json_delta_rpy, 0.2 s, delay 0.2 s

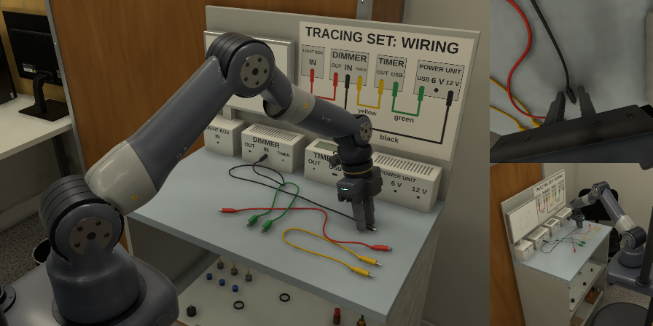R 577 -303 15, -5 -25 -97, 98 -20 0, 26. Base. Camera -305 -578 663, 72 50 -48, 55 -83 -3

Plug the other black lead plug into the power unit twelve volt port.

{"arm": {"position": {"x": 0.0, "y": 0.4, "z": -0.4}, "grip": 0.00}}
